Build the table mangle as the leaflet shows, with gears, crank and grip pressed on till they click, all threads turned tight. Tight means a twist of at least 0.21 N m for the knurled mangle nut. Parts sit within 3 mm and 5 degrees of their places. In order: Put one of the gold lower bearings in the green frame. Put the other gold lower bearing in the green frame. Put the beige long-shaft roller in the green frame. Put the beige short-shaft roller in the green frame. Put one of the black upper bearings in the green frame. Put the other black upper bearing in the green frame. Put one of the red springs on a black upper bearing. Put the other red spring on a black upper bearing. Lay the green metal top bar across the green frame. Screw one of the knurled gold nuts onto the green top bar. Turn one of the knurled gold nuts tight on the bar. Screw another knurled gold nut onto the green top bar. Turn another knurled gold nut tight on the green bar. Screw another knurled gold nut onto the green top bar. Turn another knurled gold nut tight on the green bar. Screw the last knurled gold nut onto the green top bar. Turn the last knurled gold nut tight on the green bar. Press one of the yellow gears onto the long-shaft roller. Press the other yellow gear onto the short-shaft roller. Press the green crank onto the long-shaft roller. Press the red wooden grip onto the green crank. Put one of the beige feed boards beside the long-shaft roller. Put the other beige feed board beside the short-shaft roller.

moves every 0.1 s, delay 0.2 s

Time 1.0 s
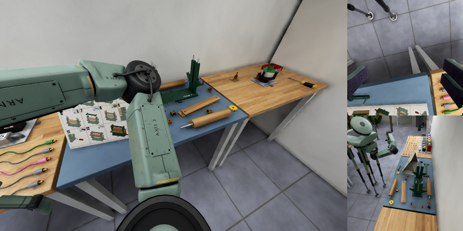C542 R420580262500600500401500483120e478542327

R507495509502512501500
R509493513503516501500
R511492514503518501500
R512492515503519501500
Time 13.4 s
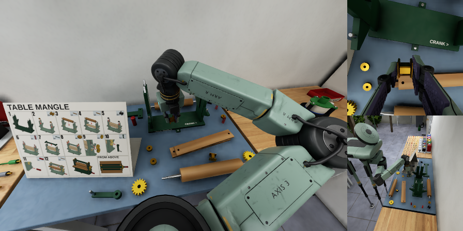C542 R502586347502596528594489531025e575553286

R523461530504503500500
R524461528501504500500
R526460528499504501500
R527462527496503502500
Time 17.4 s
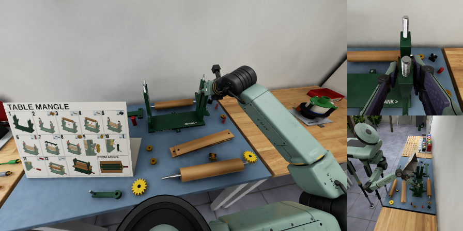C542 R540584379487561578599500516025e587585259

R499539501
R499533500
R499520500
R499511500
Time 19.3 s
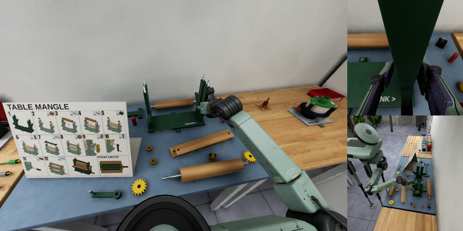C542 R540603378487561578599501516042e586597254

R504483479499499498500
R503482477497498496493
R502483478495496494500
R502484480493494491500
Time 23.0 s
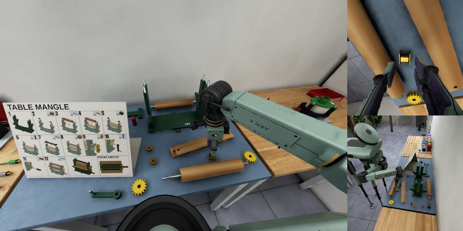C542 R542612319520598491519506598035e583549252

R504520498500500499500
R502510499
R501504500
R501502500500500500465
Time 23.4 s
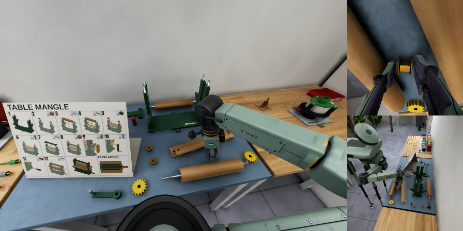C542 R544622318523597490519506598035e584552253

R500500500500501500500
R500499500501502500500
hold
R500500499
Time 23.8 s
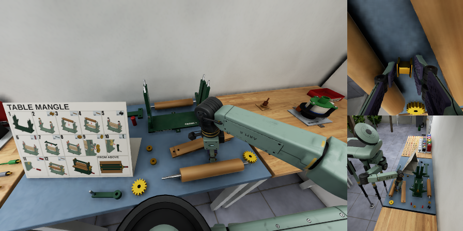C542 R544623318523597490520505598026e584553253

hold
hold
hold
hold
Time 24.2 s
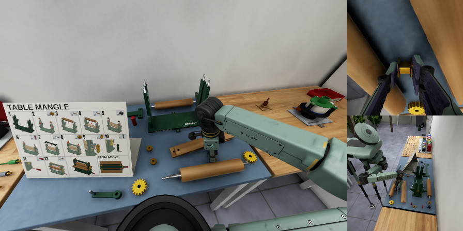C542 R544623318523597490521505598025e584553253

R499496501
R498491501
R496484502
R494478503
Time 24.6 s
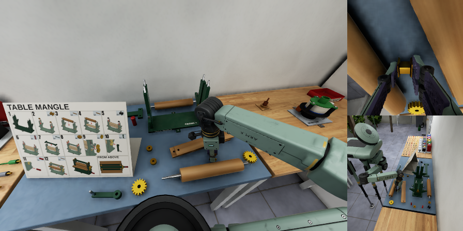C542 R544621318523597490521505598025e584552253

R491473505500498501500
R487470508499494502500
R481468512499489502500
R477467516499485503500
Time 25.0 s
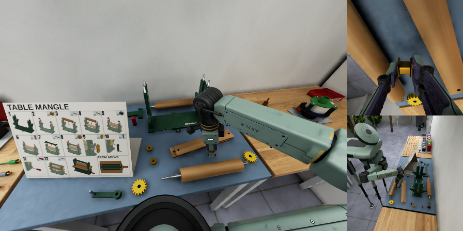C542 R540611320523597491518505598025e582547255

R475468517499483504500
R475469517499482504500
R477471516499482504500
R477470517500481504500
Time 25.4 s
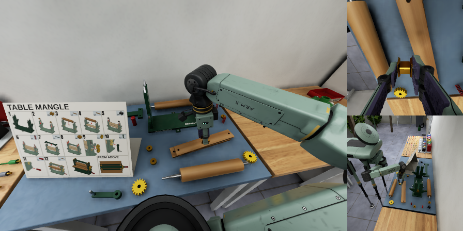C542 R530597327519598495495507600025e579543265

R477471516500481503500
R477472516500481503500
R477472516501482503500
R477471516501481503500
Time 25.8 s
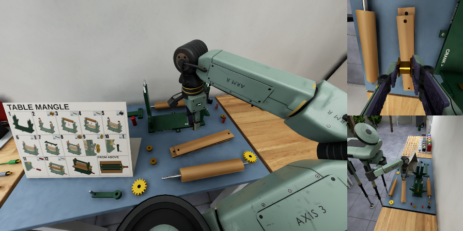C542 R520583334515599499466506594025e575541276

R477471516501481502500
R477472516501482502500
R476471516502481502500
R477471516502481501500
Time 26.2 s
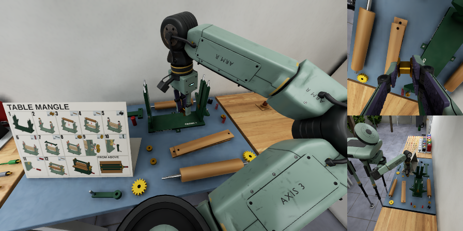C542 R510571341511599504441503580025e568538286

R477471516502481501500
R477472515503482501500
R475475516503482501500e479490517
R472478516503482500500
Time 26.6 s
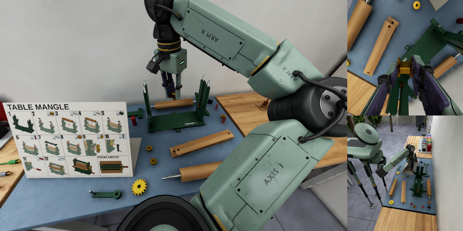C542 R499558349507599509420500560025e560535296

R468483517503481500500
R467488517503481500500
R468492519504481500500
R469497521504482500500
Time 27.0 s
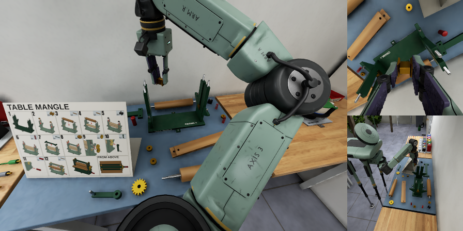C542 R486549356503599514406498534025e549532305

R472505522504481500500
R477513521504482499500
R485522514505483499500
R492526507504484499500
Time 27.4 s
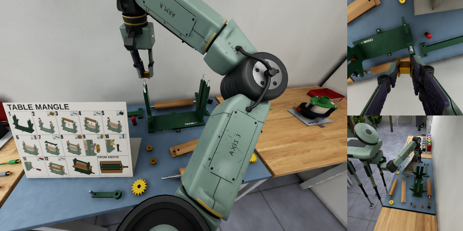C542 R473549365499598519400498506025e540534313

R499522502503487499500
R501516499502492500500
R500507499501496500500
hold
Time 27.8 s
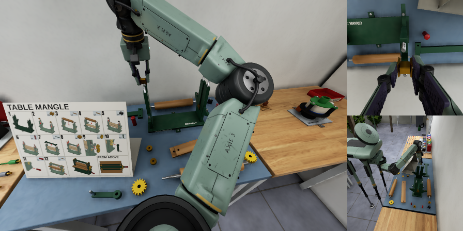C542 R470559368496597524401500484025e544541315

R500500499
hold
R501500500
R501502500
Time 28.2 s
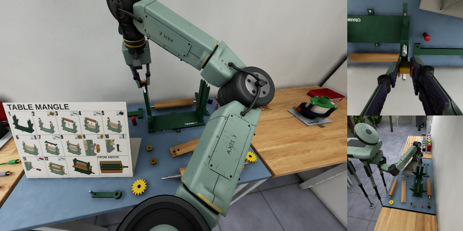C542 R470560368496597524402500482025e544541315

R501506500
R501510500
R500513500
R500515500
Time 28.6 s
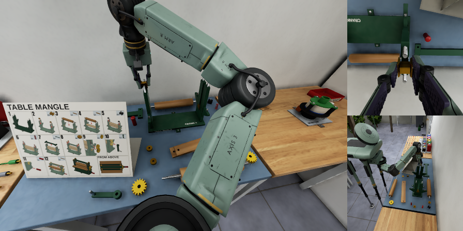C542 R471562368496597524402500482025e545542315

R500517500501501500500
R500515499504501500500
R500512499509500501500
R501508498514500503500
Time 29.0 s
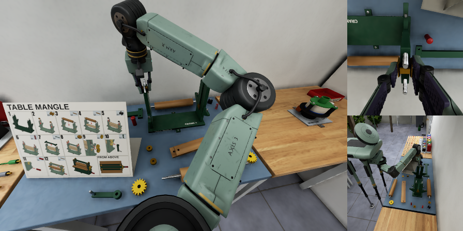C542 R471569368496596526401501483025e548546315

R501505497517499504500
R501506497518500503500
R501508497518500502500
R501513498517500502500
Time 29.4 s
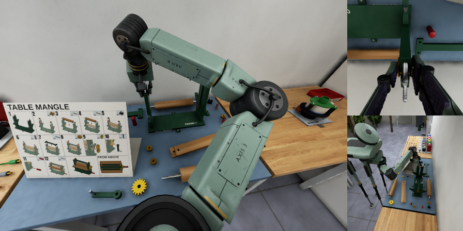C542 R471572367492588547401500483025e557549309

R501519498514500502500
R500528498508500502500
R500540499504500501500
R500547499
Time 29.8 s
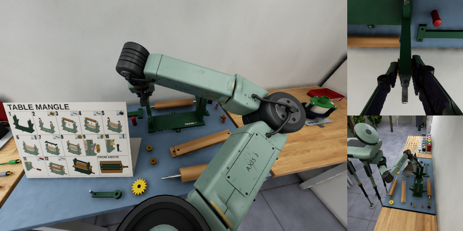C542 R471576367489573567401501483025e563554305

R500548499
R500543499
R501530499e502515502
R501519499e501513502
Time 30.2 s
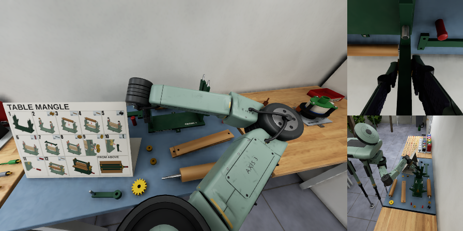C542 R471595366489571569401501483025e566563305

R500511499e499507502
hold
R500501499
hold
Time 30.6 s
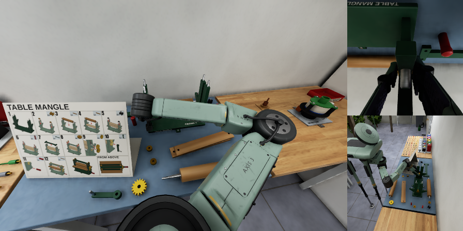C542 R471603366489572569401501483025e566566305

hold
R500501499499500500517
hold
hold
hold
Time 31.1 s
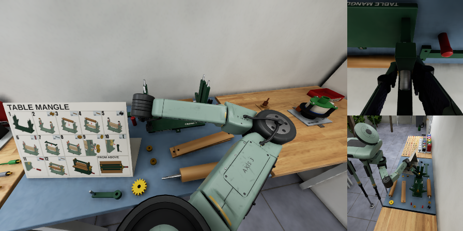C542 R471603366489572568401501483028e566567305

hold
hold
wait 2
R500497497
R501492492
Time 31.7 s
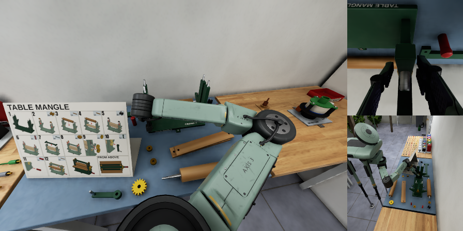C542 R471603366489572568401501483042e566566305

R503484486
R504479480
R505477476499502501500
R505478474497504502530
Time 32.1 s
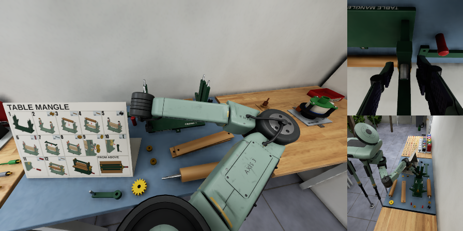C542 R472598362489572568401501483042e567563303

R507484475495506505500
R508491478493509507500
R510496481491512508500
R512499484490513508500
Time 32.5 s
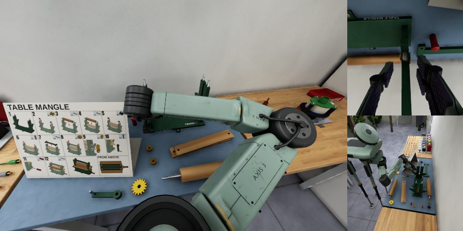C542 R474590350489575565401494490049e569559299

R515500486489514509500
R517500488489514509500
R518501489490514508500
R518501489490515507500
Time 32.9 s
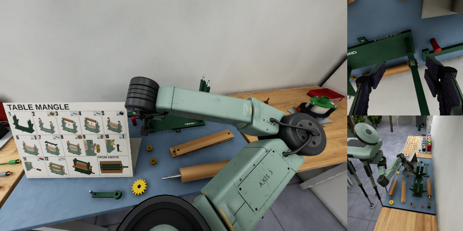C542 R480589343491583556402481512072e573561295

R518500490490515506500e508505490
R518500490490515506500
R519501489491516506500
R518500489491516505500
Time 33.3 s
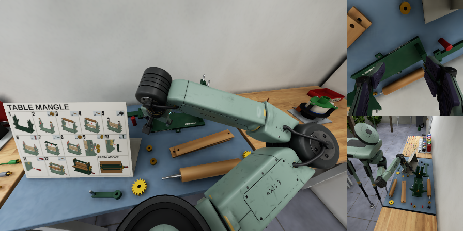C542 R488589338493589544410474537072e576563289

R518500488490516504500e507486479
R518501487490516504500e508481473
R517500487491516504500e506488478
R517500487491517504500
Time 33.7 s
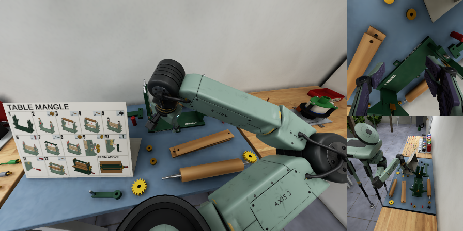C542 R496589333495594533425475561072e580559280

R517500487491516503500
R517500486491516502500
R517500486491517501500e502487481
R517500487491517501500e500477474
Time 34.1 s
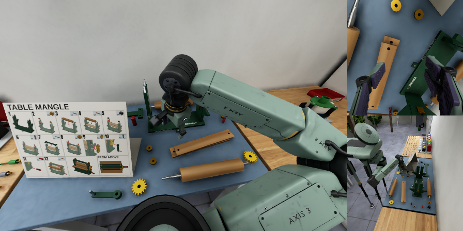C542 R504589327496598521444481580072e582557272

R516500486491517501500e499479474
R516500486492516500500
R517499486493515499500
R516499487494512499500
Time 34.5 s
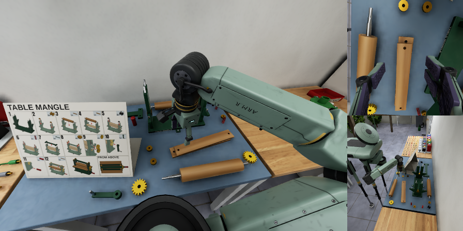C542 R511589321498600508467492594072e582550262

R512500489496508500500
R508500492497504500500
R504500496
hold
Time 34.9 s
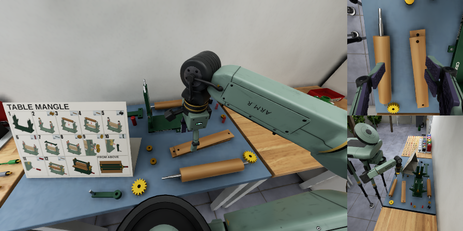C542 R517589316499600501482499598072e582549256

hold
B496502500
B485508500
B472515500
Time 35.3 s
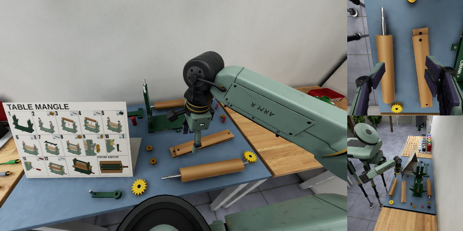C542 R518589315500600500483500599072e582549255

B464519500
B466517500
B476512500
hold
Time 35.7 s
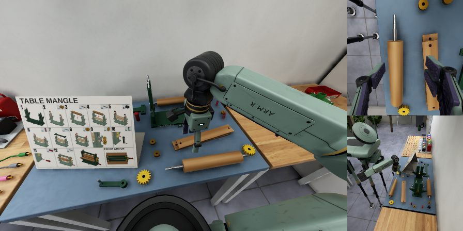C542 R518589315500600500483500598072e582549254

hold
hold
hold
hold
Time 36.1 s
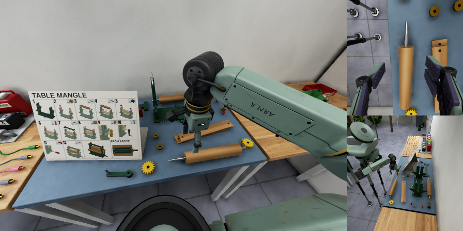C542 R518589315500600500483500598072e582549256

hold
R506504501500499500500
R513509502500498500500
R523518504e504509483
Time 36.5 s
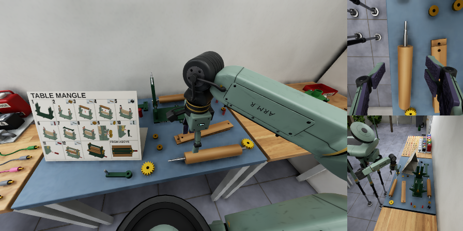C542 R518589315500600500482500598072e583550255

R533526507e503505473
R539529507e505514474
R541531507
R536535507
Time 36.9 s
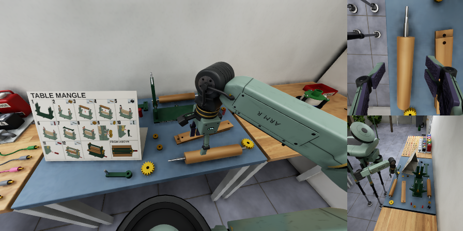C542 R530598317500600500481500598072e585555246

R528537505
R516535503
R507530502
R502521501
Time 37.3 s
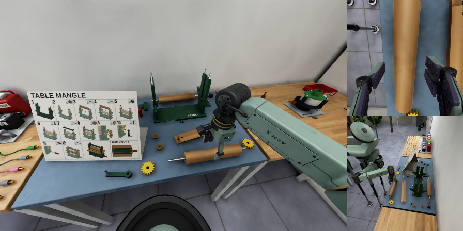C542 R544613320499600500481500598072e587566241

R500511500500500500460
R500505499500502500460
R500501500501502500460
R500500500501501500460
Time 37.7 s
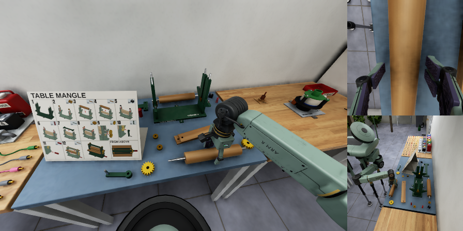C542 R545621320499600499481500598069e587569241

R500500500500501500460
R500500500500500500460
R500500500500500500490
R500500500500500500490
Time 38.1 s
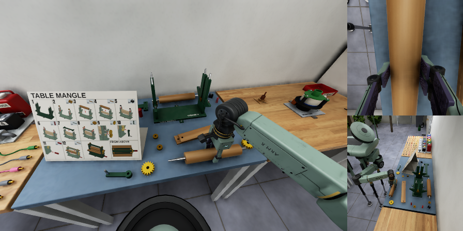C542 R545622320500600500483500599049e587569240

R500500500500500500490
hold
hold
R500497500
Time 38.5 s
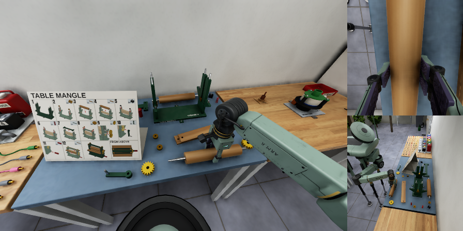C542 R545622320499600500483500599048e587569240

R500494500
R500488500
R500483501
R499478502500503499500
R499476503501506499500
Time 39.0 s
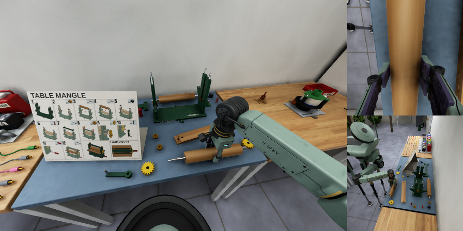C542 R545619320499600500483500599048e587567240

R498477504503510500500
R498476506504514501500
R498476508505517501500
R497477508504518501500
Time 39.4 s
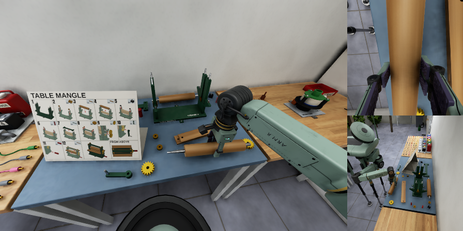C542 R544609321500600503495497600048e586561241

R497478507504517502500
R497478506504517502500
R498478506504517502500
R498478507504517502500
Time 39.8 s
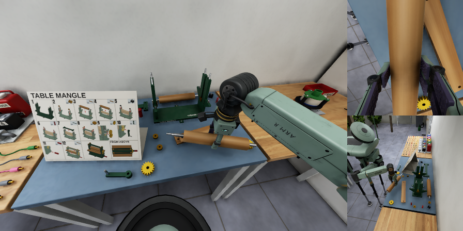C542 R543600325499600510523491597048e585555241

R498477507504518502500
R497478507503517503500
R497478508503517503500
R496480509503517503500
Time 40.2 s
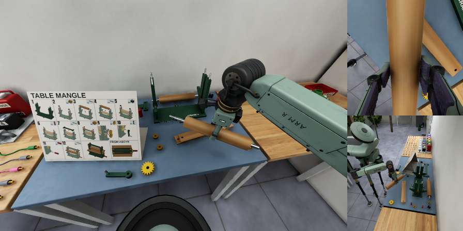C542 R542591328500599515549487586048e583549240

R494482510503517503500
R492484512503517503500e500498513
R490485515503518504500e500499517
R489487515503517504500e500499518
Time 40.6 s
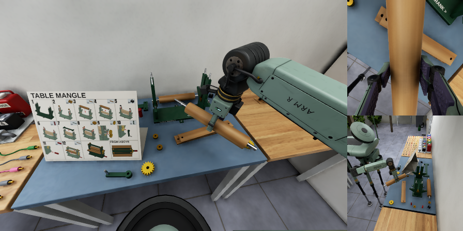C542 R540583332500598519571486569048e581544244

R489486515503517504500e500500520
R489486515502517504500e498497519
R489487516502517504500e498499521
R489487516502517504500e497498521
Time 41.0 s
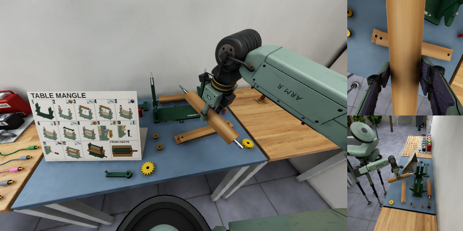C542 R535578339499597523587489547048e581543252

R490487515501517505500e496496519
R490486514501517505500e496499521
R489486515501517505500e495497520
R489487516501518505500e494498522
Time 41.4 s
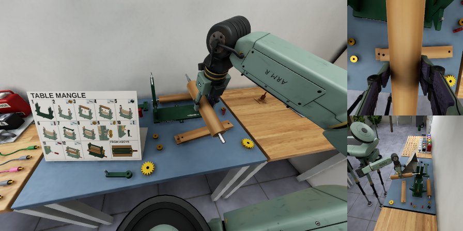C542 R530573346499597525597495522048e579543262

R491487516501517504500e494500523
R492487516501517504500e494502524
R492486516500517505500e493502525
R492486517500517505500e491496521
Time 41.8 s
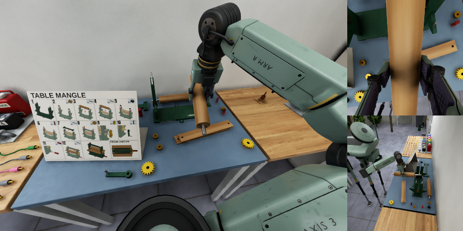C542 R526568354500597526600502494048e576542272

R493487517499517504500
R493486517499517504500e488493518
R493486517500517504500e489500522
R493487517499517504500
